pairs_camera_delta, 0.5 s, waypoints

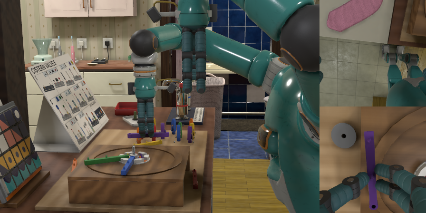R -34 66 1367, 4 99 16, -2 16 -99, 6, tips 0 -13 145, 12 10 146, -12 10 146. L 62 -52 935, 2 98 21, 5 -21 98, 126, tips 0 75 145, 12 -74 147, -12 -74 147. Base. Camera 466, -2 -98 -20

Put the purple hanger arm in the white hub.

R: position x=+31 y=+25 z=-80 rotation rx=-0.5 ry=-23.0 rz=-5.4 grip=-6 thumb thumb_x=+0 thumb_y=+12 thumb_z=-5 index index_x=+0 index_y=-9 index_z=-4 middle middle_x=+0 middle_y=-9 middle_z=-4 | L: position x=+0 y=+0 z=+0 rotation rx=+0.1 ry=+0.0 rz=+0.0
